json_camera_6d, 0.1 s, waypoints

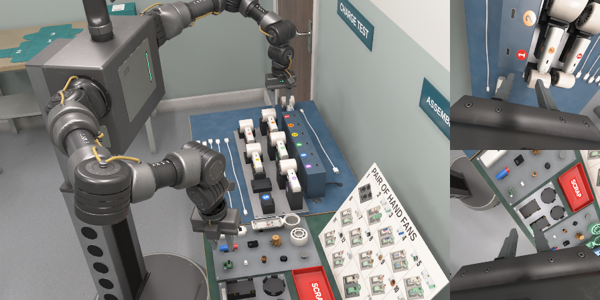R -6 238 1220, 16 74 65, 96 4 -27, 32. L 214 -184 1882, 6 80 59, -99 12 -7, 45. Base. Camera 1105, -8 -81 -58
{"right": {"position": [-0.006, 0.238, 1.220], "rotation": [0.226, -0.673, 0.704, 0.961, 0.036, -0.275], "gripper": 0.032}, "left": {"position": [0.214, -0.184, 1.882], "rotation": [0.124, 0.585, -0.802, -0.991, 0.119, -0.066], "gripper": 0.045}, "base": [0.000, 0.000, 0.000]}

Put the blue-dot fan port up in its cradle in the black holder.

{"right": {"position": [-0.006, 0.238, 1.220], "rotation": [0.227, -0.677, 0.700, 0.960, 0.036, -0.276], "gripper": 0.032}, "left": {"position": [0.246, -0.199, 1.933], "rotation": [0.117, 0.577, -0.808, -0.990, 0.130, -0.050], "gripper": 0.048}, "base": [0.000, 0.000, -0.001]}
